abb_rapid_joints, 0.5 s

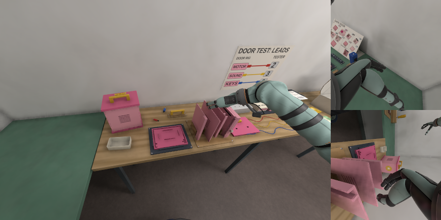R joints 31 75 -4 106 121 -68 -62, 535 -322 198, 67 2 -74, -1 100 1, 19, tips 13 24 103, 20 55 105, 5 56 105. L joints 29 132 10 128 -144 142 -37, 363 440 411, 73 47 -50, 66 -67 33, 81, tips 13 10 103, 18 -89 104, 3 -89 105. Torso joints 207. Base. Head -10 32. Camera 170 -16 530, 73 -15 -66, -17 -98 3
T_ROB_R: MoveAbsJ [30.5,75.0,-4.3,106.1,121.3,-68.3,-62.4], vmax, fine, tool0;
T_ROB_R: g_MoveTo 19.1;
T_ROB_R: Set_thumb [13.1,23.6,103.4];
T_ROB_R: Set_index [19.7,54.7,105.2];
T_ROB_R: Set_middle [5.2,55.8,105.0];
T_ROB_L: MoveAbsJ [29.0,131.8,9.6,127.8,-143.8,141.9,-37.1], vmax, fine, tool0;
T_ROB_L: g_MoveTo 80.6;
T_ROB_L: Set_thumb [12.7,10.3,103.3];
T_ROB_L: Set_index [17.8,-89.0,104.3];
T_ROB_L: Set_middle [3.4,-89.5,105.3];
Set_torso [206.7];
Set_base [0.0,0.0,0.0];
Set_head [-10.0,31.9];

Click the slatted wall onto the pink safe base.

T_ROB_R: MoveAbsJ [26.7,71.5,-4.8,106.1,117.5,-65.9,-66.0], vmax, fine, tool0;
T_ROB_R: g_MoveTo 21.5;
T_ROB_R: Set_thumb [12.3,22.2,104.4];
T_ROB_R: Set_index [19.7,56.4,105.1];
T_ROB_R: Set_middle [5.2,56.6,105.0];
Set_base [-0.1,0.2,0.0];
